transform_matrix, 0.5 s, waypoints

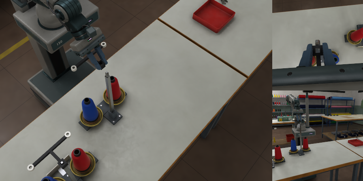R 608 -148 407, 56 1 -83, 1 -100 -1, 21. Base. Camera 1122 -523 1264, -35 38 -86, 73 68 0
matrix: 0.827 0.007 0.562 0.608 0.002 -1.000 0.010 -0.148 0.562 -0.007 -0.827 0.407; gripper: 0.021
base: 0.000 0.000 0.000

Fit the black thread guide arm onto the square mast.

matrix: 0.830 0.006 0.557 0.614 0.005 -1.000 0.004 -0.147 0.557 -0.001 -0.830 0.405; gripper: 0.000
